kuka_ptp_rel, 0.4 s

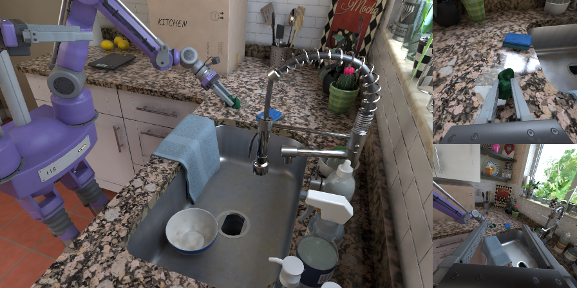R joints 25 -28 87 84 83 83, 349 -85 568, 52 84 -15, 85 -52 6, 80. L joints 31 21 135 38 45 133, 540 409 213, 77 0 -64, 1 -100 1, 24. Torso joints 315. Camera 844 -571 722, -29 77 -57, 93 36 0

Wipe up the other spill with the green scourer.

L: PTP_REL {A1 6.11, A2 4.08, A3 -2.48, A4 4.38, A5 3.90, A6 -6.42}
L: GRIP(20.0)
